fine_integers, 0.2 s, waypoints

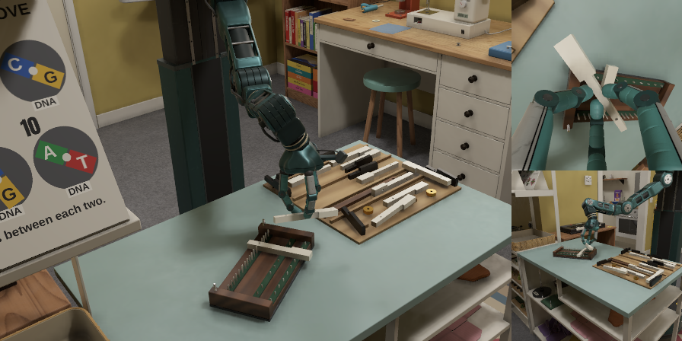R 624 -218 114, 25 -17 -95, 17 -96 21, 13, tips 0 -14 151, 14 8 152, -11 7 152. Base. Camera 1479 -984 836, -71 53 -47, 62 78 -6
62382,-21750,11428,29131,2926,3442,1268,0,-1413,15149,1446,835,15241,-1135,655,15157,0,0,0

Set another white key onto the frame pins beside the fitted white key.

59400,-23142,11381,30390,-1765,1436,0,0,-1242,15061,819,477,14960,-787,443,14981,-3,0,0
